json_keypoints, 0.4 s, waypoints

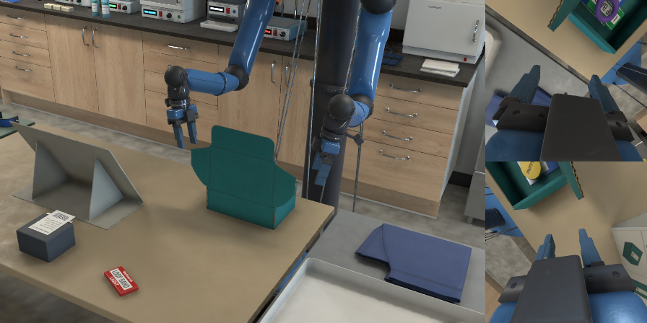R 560 -211 203, 4 22 -97, 98 -20 -1, 45. L 507 255 209, 10 -18 -98, -85 -52 1, 88. Base. Camera 1919 873 1007, -75 -48 -45, -55 84 3
{"right": {"points": [555.9, -237.6, 320.0, 528.7, -204.1, 203.4, 591.9, -217.3, 202.8]}, "left": {"points": [495.0, 276.3, 326.7, 461.1, 227.1, 209.6, 552.8, 283.3, 208.8]}, "base": [0.0, 0.0, 0.000]}

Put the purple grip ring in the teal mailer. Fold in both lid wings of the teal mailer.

{"right": {"points": [600.1, -219.6, 325.9, 568.5, -191.1, 209.1, 632.9, -186.1, 210.8]}, "left": {"points": [551.9, 277.8, 325.2, 504.8, 240.8, 208.1, 611.4, 255.6, 210.1]}, "base": [-0.1, 0.1, 0.000]}
